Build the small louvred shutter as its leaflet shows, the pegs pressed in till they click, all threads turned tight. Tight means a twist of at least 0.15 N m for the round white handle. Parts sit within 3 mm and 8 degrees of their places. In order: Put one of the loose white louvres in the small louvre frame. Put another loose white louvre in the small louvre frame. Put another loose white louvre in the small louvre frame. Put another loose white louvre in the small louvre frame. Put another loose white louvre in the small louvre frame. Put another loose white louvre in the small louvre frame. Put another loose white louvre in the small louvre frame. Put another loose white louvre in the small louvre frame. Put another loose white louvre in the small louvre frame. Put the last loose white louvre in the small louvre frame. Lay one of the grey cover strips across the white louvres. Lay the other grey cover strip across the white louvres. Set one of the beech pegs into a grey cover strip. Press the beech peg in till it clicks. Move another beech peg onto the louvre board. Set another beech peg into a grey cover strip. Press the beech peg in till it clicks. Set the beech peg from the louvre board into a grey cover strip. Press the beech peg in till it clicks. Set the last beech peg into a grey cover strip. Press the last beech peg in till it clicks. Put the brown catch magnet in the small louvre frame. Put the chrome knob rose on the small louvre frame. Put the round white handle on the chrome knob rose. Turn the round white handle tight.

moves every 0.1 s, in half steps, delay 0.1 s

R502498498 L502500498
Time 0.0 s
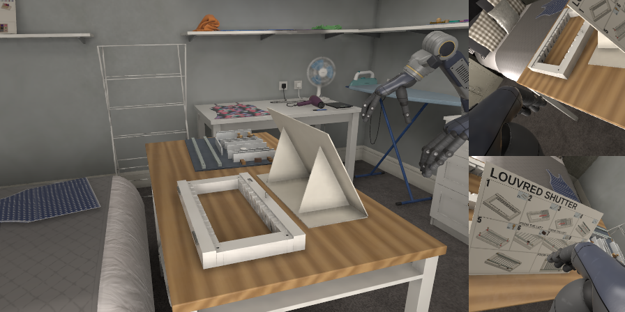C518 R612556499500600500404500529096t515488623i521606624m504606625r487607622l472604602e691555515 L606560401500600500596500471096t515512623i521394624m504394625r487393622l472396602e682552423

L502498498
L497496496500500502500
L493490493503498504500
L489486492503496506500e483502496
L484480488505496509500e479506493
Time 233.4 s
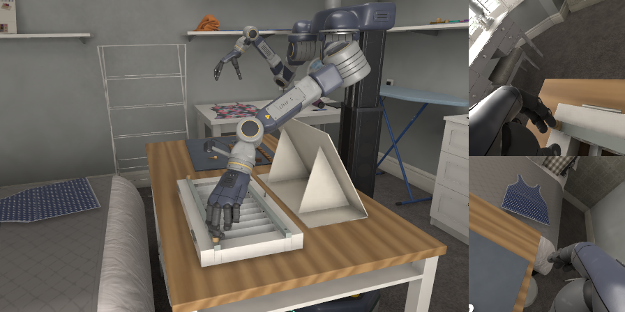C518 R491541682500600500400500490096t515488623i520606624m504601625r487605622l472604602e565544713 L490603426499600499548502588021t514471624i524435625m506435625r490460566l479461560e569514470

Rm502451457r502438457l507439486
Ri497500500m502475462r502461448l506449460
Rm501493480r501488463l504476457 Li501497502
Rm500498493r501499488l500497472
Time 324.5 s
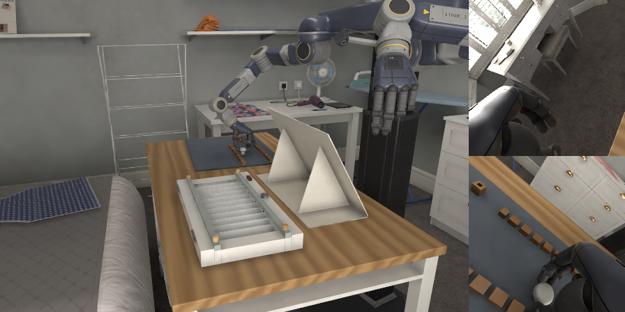C518 R507613621500600500596500528025t515526624i524564626m506568625r490541566l479539559e531518644 L571541415500600500529500596021t514471624i524435626m506435625r490460566l479461560e655500423

Rt501511498i499498499m500495499l501500497
R502482500t501510498i499496499m500494499r500500497
R502454500t501511498i499494499m500493498r500500497l501501497
R497432482500496500500t501512497
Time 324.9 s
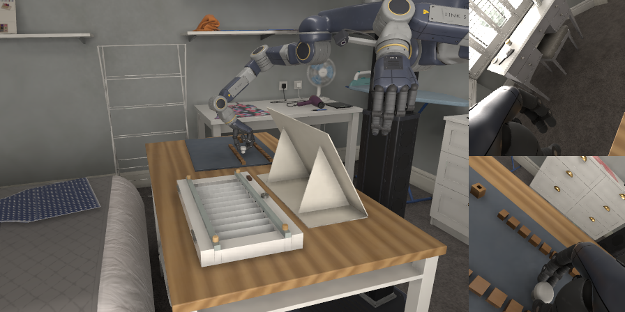C518 R506610621500600500596500528022t515529624i524565625m506567626r490541562l479539556e531517645 L571541415500600500529500596021t514471624i524435626m506435625r490460566l479461560e655500423

R489422449500486500500r500500497l500500498e480468489
R478438416500474500500t501513496r500501497l500500498e453478466
R472468391500466498500t501514496i499493498m500492497l500501498e427498440
R468490377500462498500t501513497i499494498r500501498l500501498
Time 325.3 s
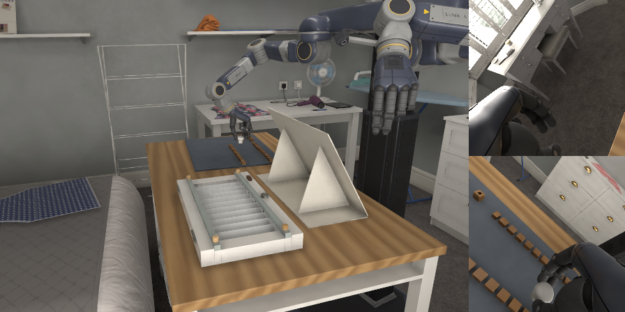C518 R502596604500600500589500545021t515529624i523564626m506566626r490541558l479540553e522510638 L571541415500600500529500596021t514471624i524435626m506435625r490460566l479461560e655500423

R468496375500460500500t501512497m500493497r500501498l500501498
R474494376500460500500
R480494376498460500500i500495499r500501499l500501499
R488494374498460500500
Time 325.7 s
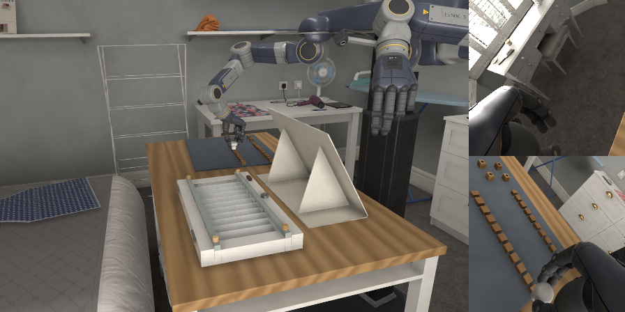C518 R496595579501600500574499567022t515529625i523564625m507566625r490542556l478541551e509512622 L571541415500600500529500596021t514471624i524435626m506435625r490460566l479461560e655500423

R496494373498458502500e453486371
R506492374500458502500
R516492374500458500500
R529494377498458500500
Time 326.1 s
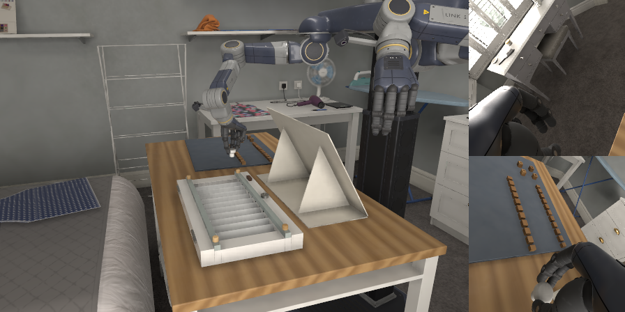C518 R495594551500600501549499587022t516529625i524564626m507566625r490543556l478542551e499511595 L571541415500600500529500596021t514471624i524435626m506435625r490460566l479461560e656500423

R539494381498460500500e504498376
R548494384498460500500e516484372
R554494385498460500500
R558492387498460500500
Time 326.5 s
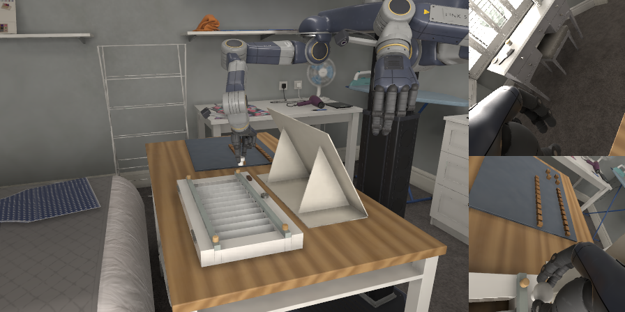C518 R504593524500600500520500598022t516529625i524564626m507566625r490543556l478542551e499510567 L571541415500600500529500596021t514471624i524435626m506435625r490460566l479461560e656500423

R561492388498460500500
R557500391498460500500
R551512394500462500500
R539522409500466500500t501514496i498494498
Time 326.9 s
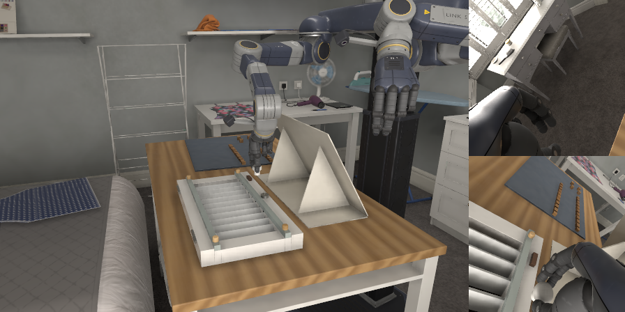C518 R516592498501600500489500599021t516529625i524564626m507566625r490543556l478542551e509511542 L571541415500600500529500596021t514471624i524435626m506435625r490460566l479461560e656500423

R521530438498474500500t501515496i498493498m499492497
R505528467496484503500t501517495m499491497
R499514490
Rt501514496i499494498m500492497
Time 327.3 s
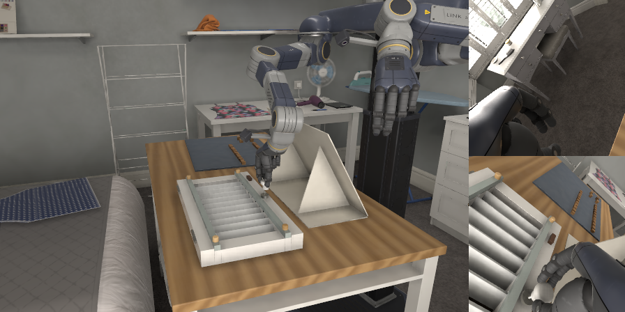C518 R520598485500600500473500596021t516529625i523564625m506566625r490543556l478542551e521516528 L571541415500600500529500596021t514471624i524435626m506435625r490460566l479461560e655500423

Rt501512497i500495498m500494498
hold
hold
Rt500512497i499495499
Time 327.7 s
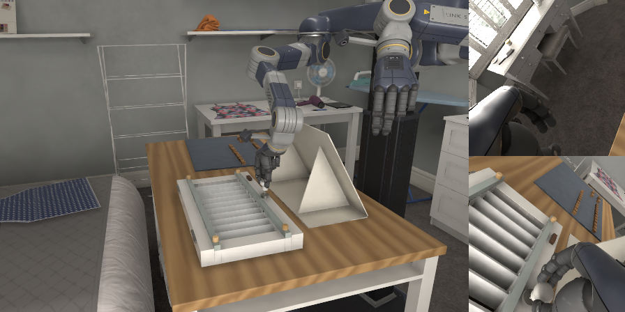C518 R520598485500600500473500596021t516529625i524564625m506566625r490543556l478542551e522516528 L571541415500600500529500596021t514471624i524435626m506435625r490460566l479461560e655500423

R501498504
hold
hold
hold
R498502502502500498500
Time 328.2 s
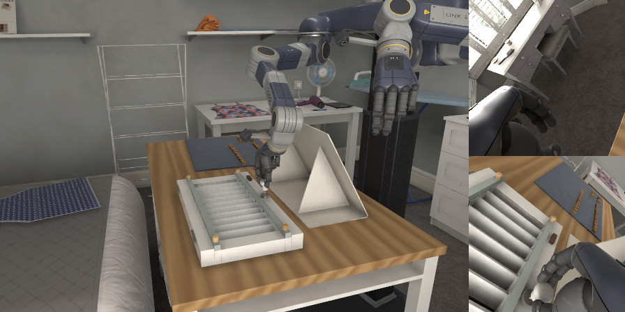C518 R520598485500600500473500596021t516529625i524564625m506566625r490543556l478542551e521516528 L571541415500600500529500596021t514471624i524435626m506435625r490460566l479461560e655500423

R498506500504500497500
R500508502
R501506504
R501504506
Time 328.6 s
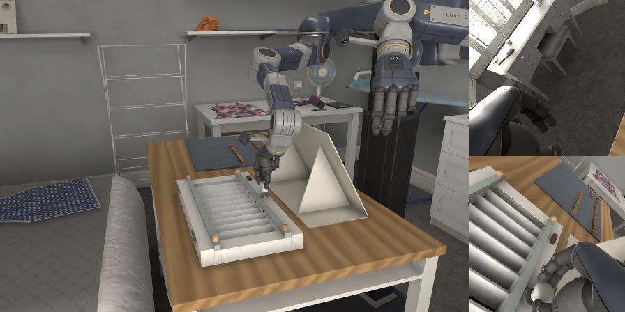C518 R520599485501600501473499596021t515529625i524564625m506566625r490543556l478542551e523517527 L571541415500600500529500596021t514471624i524435626m506435625r490460566l479461560e655500423

R503504506
R503508504
R500510502
R500506502
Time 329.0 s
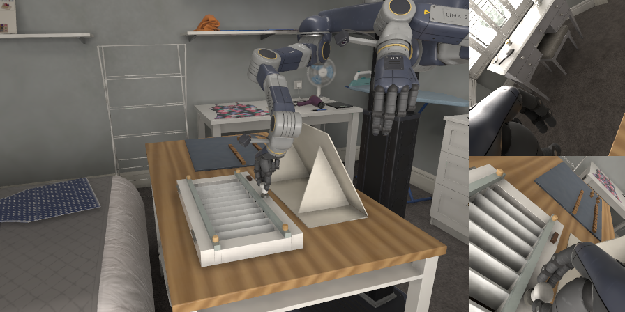C518 R520601486501600501473499596021t516529625i524564625m506566625r490543556l478542551e523518527 L571541415500600500529500596021t514471624i524435626m506435625r490460566l479461560e655500423

Rm500493498
Rt500514496i499494498m500492497
Rt501516496i499493498m500491497
R501502504500502500500t501517495
R501500504500520500500
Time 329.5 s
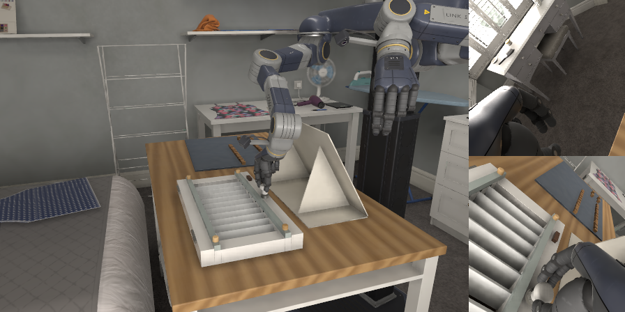C518 R520602486501600501473499596021t515529625i524564625m506566625r490543556l478542551e523518527 L571541415500600500529500596021t514471624i524435626m506435625r490460566l479461560e655500423

R501500504500540500500
R501502504500566500500
R501502504500588500500
R501500506500598500500
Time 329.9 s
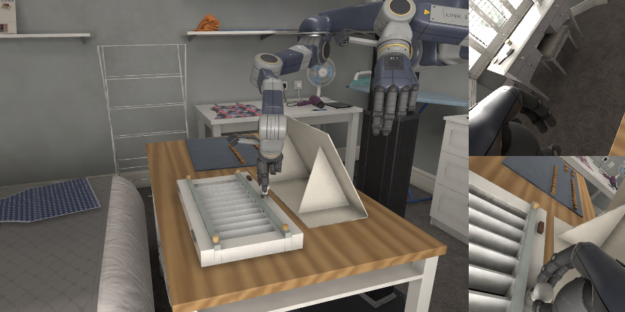C518 R520602486501600501511499599021t515529624i524564625m506566625r490543556l478542551e524521527 L571541415500600500529500596021t514471624i524435626m506435625r490460566l479461560e655500423

R501502506500598500500
R501502506500598500500
R501502506500600500500
R503502504500600498500
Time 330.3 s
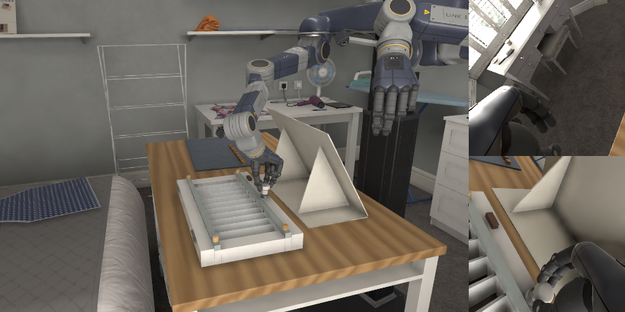C518 R520602486501600501576498565021t515529624i524564625m506566625r490543556l478542551e520526532 L571541415500600500529500596021t514471624i524435626m506435625r490460566l479461560e655500423

R503502504498598500500
R503502504498598500500
R501502504498600500500
R501500504500600500500
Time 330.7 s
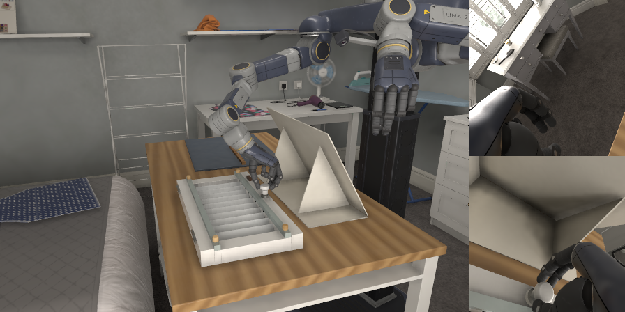C518 R520602486501600499600499496021t515529624i524564625m506566625r490543556l478542551e507529552 L571541415500600500529500596021t514471624i524435626m506435625r490460566l479461560e655500423

R500500502500600498500
R500502502498600500500
R500500502498596500500
R500500502498580500500
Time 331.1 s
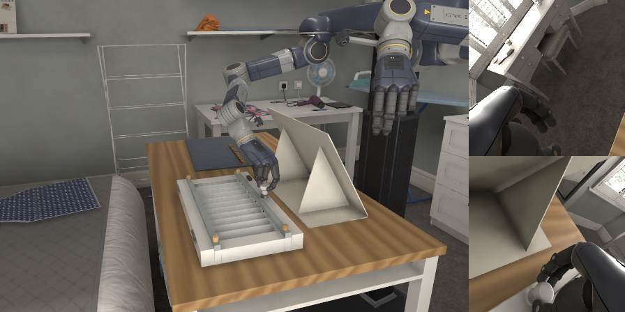C518 R520602486500600499570499429021t515529624i524564625m506566625r490543556l478542551e501530575 L571541415500600500529500596021t514471624i524435626m506435625r490460566l479461560e656500423

R500500502498560500500
R500500502498532500500
R500500502500510500500
Rt501514496m500491496
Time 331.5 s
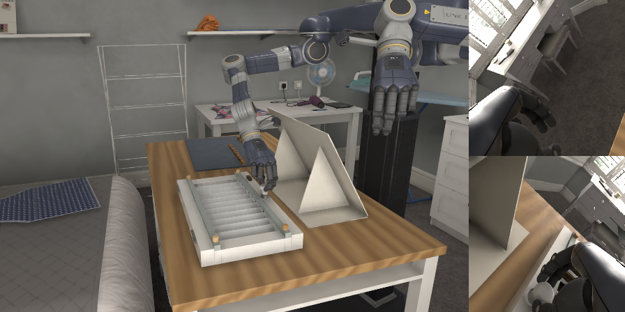C518 R521602486500600498540498408021t515529624i524564625m506566625r490543556l478542551e499524582 L571541415500600500529500596021t514471624i524435626m506435625r490460566l479461560e656500423

Rt501516496i498493498m500490496
Rt501512497i499495498m500493497
R500500502500498500500t500504499i500498499m500498499
R498500502500492500500t500499500i500501500m500501500
R500500502500474500500t500498500i500502500m500502500
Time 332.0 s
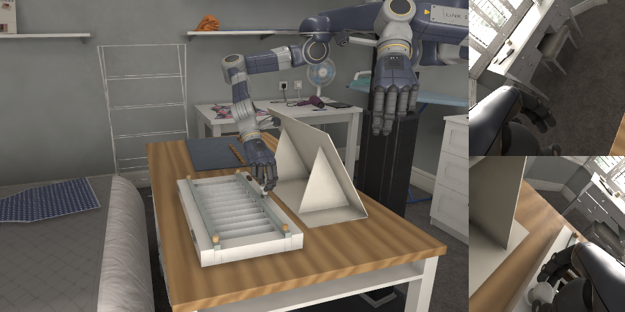C518 R521602486500600499541499409022t516528625i525564625m507567625r490543556l478542551e499523582 L571541415500600500529500596021t514471624i524435626m506435625r490460566l479461560e656500423

R501500504500452500500t499497500i500503500m500503500
R503500504500428500500t499496500i500504500m500504500
R502500502500410500500
R502498502502402500500r500500501l500500501
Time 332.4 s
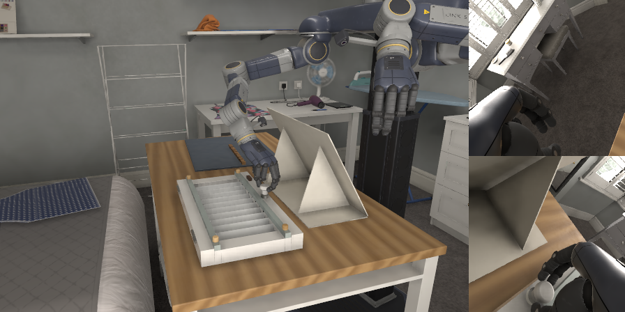C518 R520602487501600499576499434030t515524625i525569625m507571625r490543556l478542551e501529577 L571541415500600500529500596021t514471624i524435626m506435625r490460566l479461560e656500423

R504498501502402500500m500499500r500499502l500498504
R504496501500402502500i499500500r500498506l500499503
R503496504500402502500r500499504l501498505
R501498504500400502500l501500503
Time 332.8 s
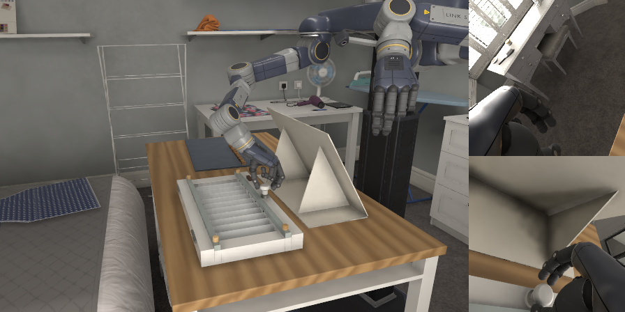C518 R521602486501600500600499504032t515523625i524570625m507570625r490541560l478540554e506529556 L571541415500600500529500596021t514471624i524435626m506435625r490460566l479461560e656500423

R501500504500400502500r500500502
R498498502500402502500l500500502
R498498502500402502500r500500502
R501498504500400502500r500500502
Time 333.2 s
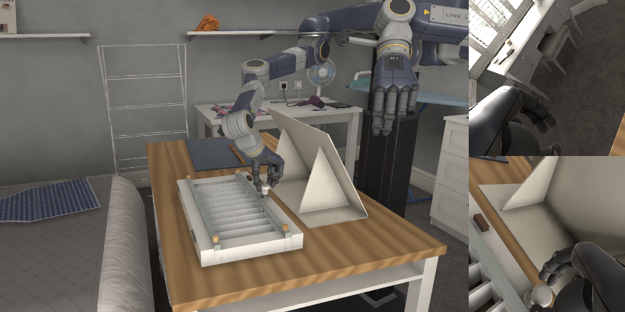C518 R521602486501600500570499571033t515523625i524570625m507570625r490541563l478540558e517526536 L571541415500600500529500596021t514471624i524435626m506435625r490460566l479461560e656500423

R501498504500400502500
R498498502500400502500r500499501
R498500502500404500500
R500500502500420500500
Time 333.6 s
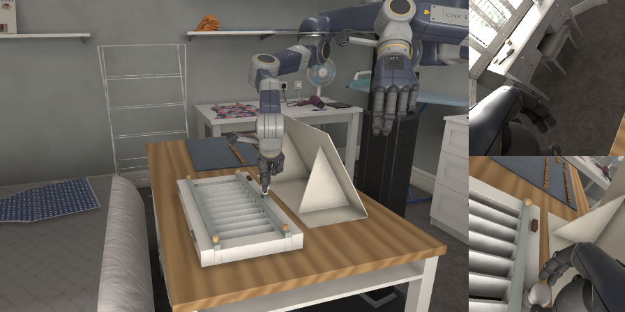C518 R521602487501600501502499600033t515523625i524570625m507570625r490540565l478540558e522522528 L571541415500600500529500596021t514471624i524435626m506435625r490460566l479461560e655500423

R500498502500442500500
R501498504500470500500
R501498504498490500500r500500501l501499501
hold
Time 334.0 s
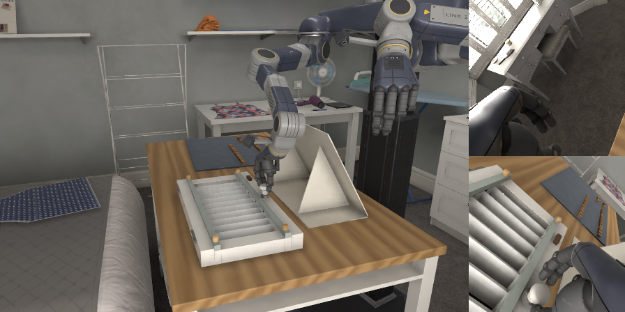C518 R521601487501600501466499594032t515523625i524570625m507570625r490540565l478540558e521518528 L571541415500600500529500596021t514471624i524435626m506435625r490460566l479461560e655500423

hold
R500500500500502502500t500506500i500496500m500496500
Rm500495500
R500500502500504500500t500503500i500496500m500495500
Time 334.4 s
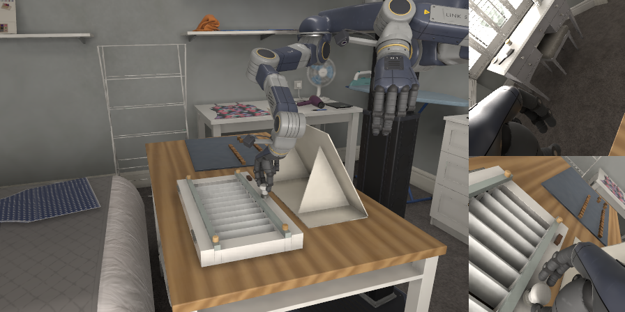C518 R520602486500600501466499594028t515525625i524568625m507568625r490540566l479539559e521517528 L571541415500600500529500596021t514471624i524435626m506435625r490460566l479461560e655500423

R500500502500508500500t500500499i500496500m500495500
R501500504500520500500i500495500m500495500
R501498504500536500500t500504499i500500499m500499500
R500498502500564500500t501511498i500499499m499498498r500500499l500501499
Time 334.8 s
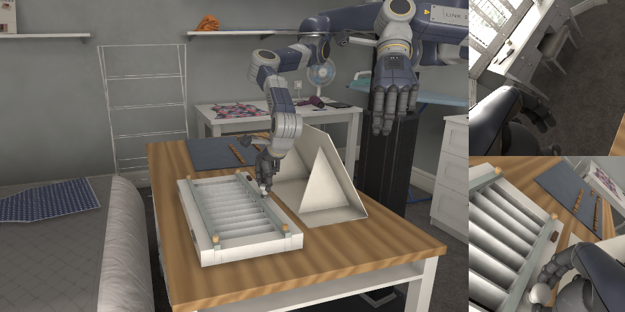C518 R520602486500600501477499597024t514524624i524563626m507563626r490540566l479539559e522518528 L571541415500600500529500596021t514471624i524435626m506435625r490460566l479461560e655500423

R502500502500586500500t502517497i499497499m499496498r500500497l500500498
R500500502500596500500t503518496i499494499m499493497l501500497
R501500504500598500500i499493498r500500497l501500497
R501500506500598502500i499492498m500492497r500500497
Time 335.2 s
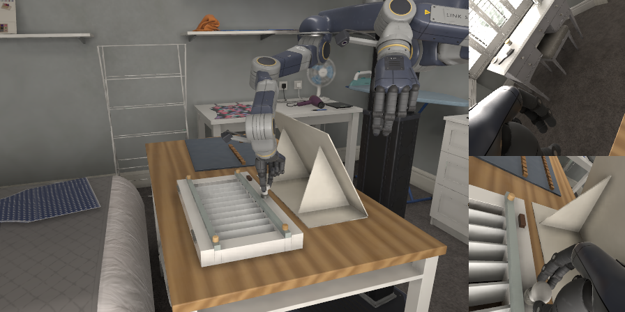C518 R520601486500600501541499591021t514528624i524565625m506564625r490540563l479539557e523524528 L571541415500600500529500596021t514471624i524435626m506435625r490460566l479461560e655500423

R501500506498598502500r500500497l500500498
R501500506498598500500r500500497l500500498
R501500506500598500500r500500497l500500498
R501500504500598500500
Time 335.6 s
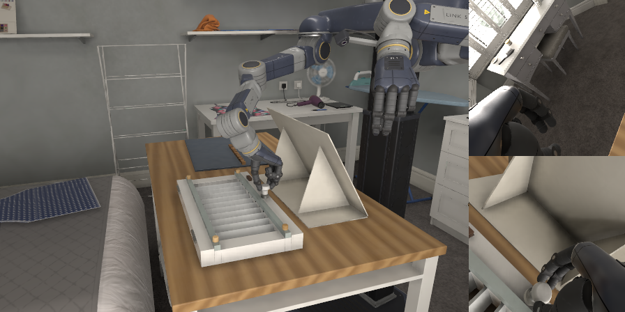C518 R520602486500600501592500539021t513528624i524564625m506564625r491540559l479539554e514527539 L571541415500600500529500596021t514471624i524435626m506435625r490460566l479461560e655500423

R501502504498598500500t504516495r499501498l500501498
R501502504498598500500e461508605
R501500504500598500500
R501500504500598500500t504516496r500502499l500501499
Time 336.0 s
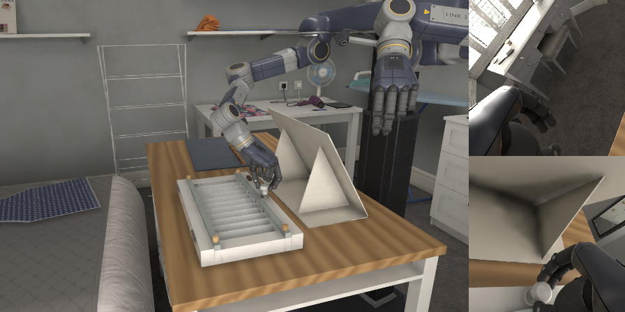C518 R520602486500600501594501466021t514528624i524564625m506564625r490540557l479540552e504529561 L571541415500600500529500596021t514471624i524435626m506435625r490460566l479461560e656500423

R501500506498596502500
R501500506498580502500
R503500504498558500500
R503500504498532500500
